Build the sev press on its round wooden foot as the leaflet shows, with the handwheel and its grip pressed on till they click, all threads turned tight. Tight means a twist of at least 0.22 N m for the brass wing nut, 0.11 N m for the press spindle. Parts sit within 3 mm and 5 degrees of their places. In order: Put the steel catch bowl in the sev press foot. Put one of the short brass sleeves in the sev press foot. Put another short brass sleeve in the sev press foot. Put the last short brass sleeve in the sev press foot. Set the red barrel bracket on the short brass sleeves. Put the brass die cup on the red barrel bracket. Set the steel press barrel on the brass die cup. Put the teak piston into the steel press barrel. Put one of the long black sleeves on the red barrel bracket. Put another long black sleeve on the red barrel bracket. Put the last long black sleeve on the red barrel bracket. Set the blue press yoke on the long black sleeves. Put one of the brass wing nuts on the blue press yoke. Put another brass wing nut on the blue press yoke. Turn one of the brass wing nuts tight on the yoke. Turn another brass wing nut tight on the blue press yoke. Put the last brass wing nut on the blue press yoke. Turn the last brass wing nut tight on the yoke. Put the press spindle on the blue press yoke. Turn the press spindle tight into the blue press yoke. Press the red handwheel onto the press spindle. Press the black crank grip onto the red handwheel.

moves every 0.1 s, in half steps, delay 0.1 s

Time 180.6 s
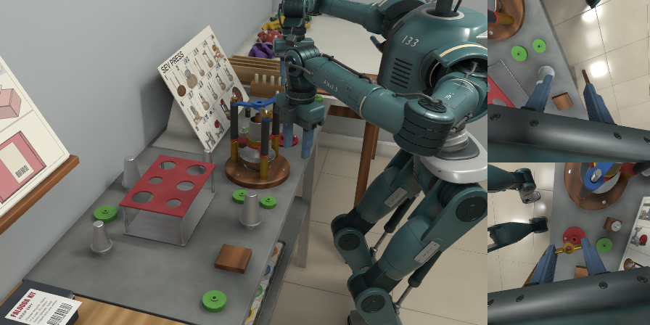C531 R534653606500599486400500501039e557614686 L531655513500600499561499420050e578608455

R462452432502566501500
R464454434502564501500e463456430
R469468444500554500500
R476486458499542502500
R485508477499524502500
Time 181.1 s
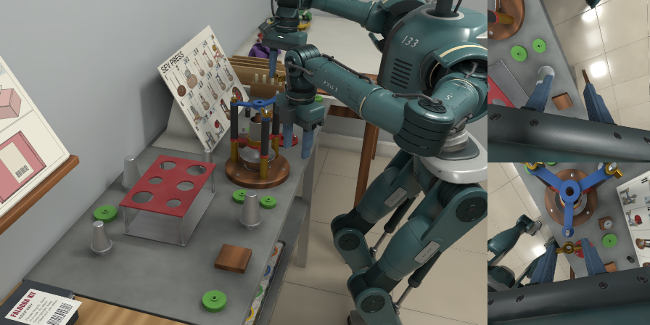C531 R524642588492599490416499554039e545604667 L531655513500600500561499420050e578608455

R494518490500510500500
R501516498
hold
hold
hold
R500508500498500501500
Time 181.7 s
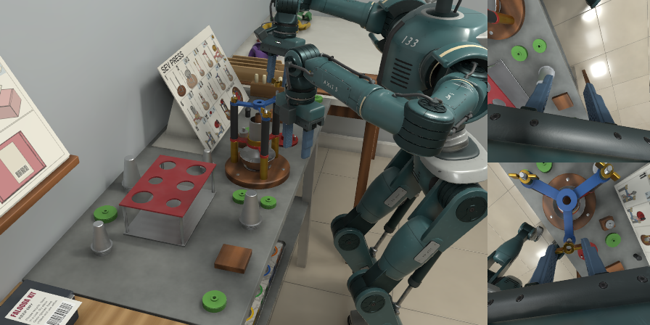C531 R523645586491599491421498561039e543605664 L531655513500600500561500420050e578608455

R499516502
R501518502498500501500
R500518500
R500518500
R500520500
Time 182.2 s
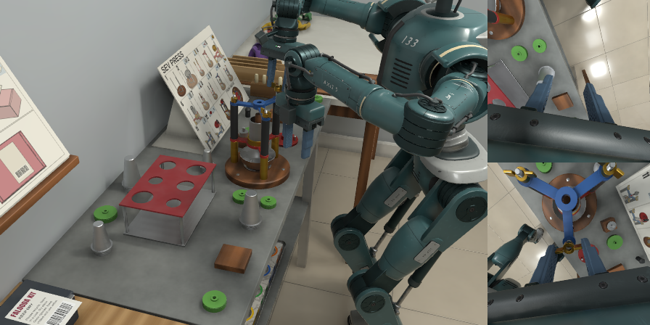C531 R523649587490599489421499561039e544607666 L531655513500600500561500420050e578608455

R500518500
R500512500
R500506500
hold
hold
